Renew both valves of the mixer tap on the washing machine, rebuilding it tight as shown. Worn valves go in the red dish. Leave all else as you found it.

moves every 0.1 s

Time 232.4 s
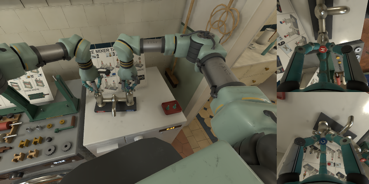C549 R487616358500600500400500502018t500484647i516508646m485510646e556552344 L442616356500600500542500409018t500517646i514491645m485493646e411541294 E478549

R500498498500511500500
Rm520484486 Lt500482491i481516487m525510485
hold
hold
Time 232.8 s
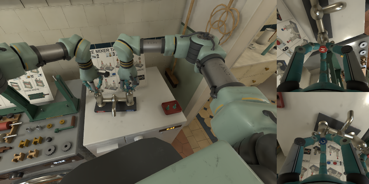C549 R487616358500600500401500512018t500484647i516507646m485510646e556553344 L442616356500600500533500406018t500517646i514491645m484493646e411541294 E478549

hold
hold
Ri476489485 L500497498i482517487
hold
hold
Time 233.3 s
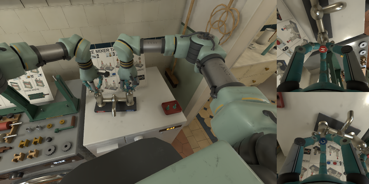C549 R487616358500600500401500512018t500484647i516508646m485509646e556552344 L442616356500600500533500406018t500517646i514491646m485493646e411541294 E478549

R499497498500500500500t500510495i487494493m511491494 Lt500490496i490509494m514505494
R499497498500499500500t500499500i500499500m501500500 Lt500499500i499500500m500501500
Rt500499500i501500500m499501500 L500497498500499500500t500501500i501499500m499499500
R500497498500498500500t500498500i502501500m498501500 L500497497500498500500t500502499i502499499m498499499
R500495498t500497499i503502499m497502499 L499495497t500503499i503499499m498498499
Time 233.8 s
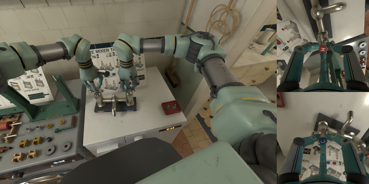C549 R487616358500600500401500510023t500481647i518508647m483511647e556552344 L442616356500600500534500406023t500520646i516490646m482492647e411541294 E478549

R500491498t500492500i506504500m493504500 L499491498t500508500i507496500m493495500
R500486498t500484500i513509500m486507500 L499486498t500516501i514492501m486490500
R501479497500498500500t500479500i518512501m481510501 L499480497500499499500t500522500i520489501m481488500
R505467490500491500500t500476499i522514500m477512500 L496468489500491500500t500525500i523487501m478487500e492486493
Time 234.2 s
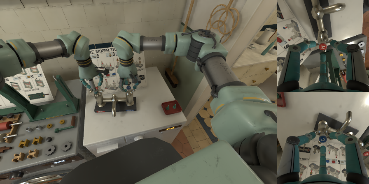C549 R487613358500600500400500509052t500465647i529516647m471517647e556550344 L442613356500600500535500406053t500536647i528483646m470483647e411538294 E478549

R510455481500482500500t500482500i517510500m484509500 L491455480501481500500i517491500e482476486
R517448468500473500500 L484447466500473500500m491494500
R523446458500468500500t500496500 L479446455500468500500
R528449450500467500500 L475449447500467500500i502499500
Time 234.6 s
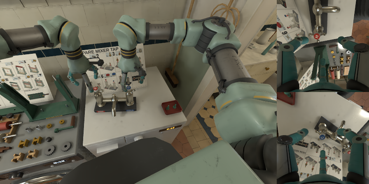C549 R492598350500600500401500485088t500447647i545526647m455526647e562540342 L438598348500600500557500418089t500553647i545474647m455474647e402529287 E478549

R530455447500467500500 L474456444500467500500
R529469450500470499500 L475469448500470500500
R525483458500474499500 L478483456499474499500
R517494472499483499500 L485494470499483499500
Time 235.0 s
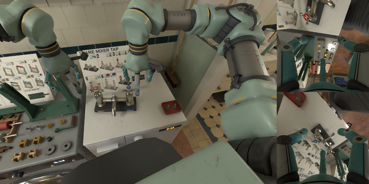C549 R500587337499600501410500455089t500447647i546526647m455526647e571532340 L431587334500600501579501439090t500553647i545474647m454473647e389521275 E478549

L492498484499491500500
R503499495499497500500
hold
L501499499
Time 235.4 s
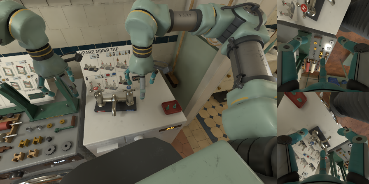C549 R503586332500600500416500446089t500447647i546526647m455526647e573532339 L428586328500600500586500448090t500553647i545474647m454473647e386520271 E478549

hold
hold
R500499498
hold
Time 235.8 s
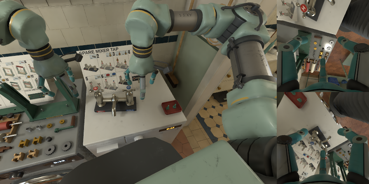C549 R503586331500600500416500446089t500447647i546526647m455526647e573532339 L428586328500600500586500448090t500553647i545474647m454473647e386520272 E478549

hold
hold
hold
hold
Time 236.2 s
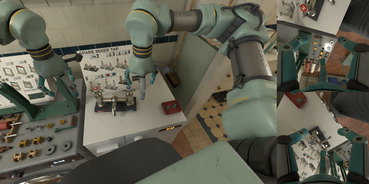C549 R503586331500600500416500446089t500447647i546526647m455526647e573532339 L428586328500600500586500448090t500553647i545474647m454473647e386520272 E478549

hold
hold
hold
hold
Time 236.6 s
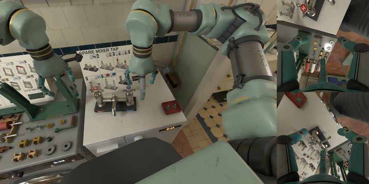C549 R503586331500600500416500446089t500447647i546526647m455526647e573532339 L428586328500600500586500448090t500553647i545474647m454473647e386520272 E478549

done
